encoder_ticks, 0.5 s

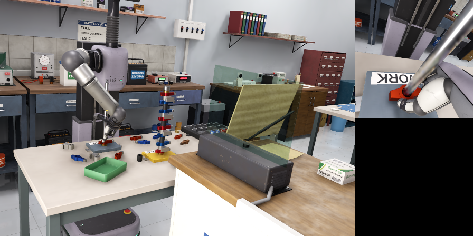R joints 101 32 36 110 -46 -57 -93, 262 -115 48, -24 -29 -93, -78 63 0, 20, tips 13 16 105, 12 59 106, 6 38 52, -8 36 47. Torso joints 812. Base. Camera 1639 -750 586, -76 59 -26, 59 80 10
3194,2416,2459,3300,1528,1400,990,20,13,16,105,12,59,106,6,38,52,-8,36,47,812,0,0,2048

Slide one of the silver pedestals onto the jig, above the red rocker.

3204,2324,2519,3148,1565,1214,877,45,13,-1,105,12,78,106,5,37,61,-8,33,55,811,0,0,2048
